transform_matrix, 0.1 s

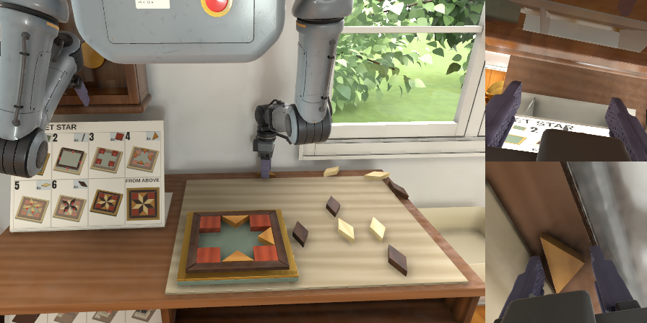R 466 -206 22, 1 -1 -100, 98 -21 1, 52. L 336 381 323, 56 0 -83, 0 -100 0, 94. Base. Camera -678 -65 595, 90 -5 -42, -5 -100 0
right matrix: 0.212 0.977 0.007 0.466 0.977 -0.212 -0.008 -0.206 -0.006 0.008 -1.000 0.022; gripper: 0.052
left matrix: 0.826 -0.001 0.563 0.336 0.001 -1.000 -0.003 0.381 0.563 0.003 -0.826 0.323; gripper: 0.094
base: 0.000 0.000 0.000

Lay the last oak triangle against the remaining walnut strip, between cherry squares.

right matrix: 0.212 0.977 0.006 0.466 0.977 -0.212 -0.008 -0.206 -0.006 0.008 -1.000 0.022; gripper: 0.029
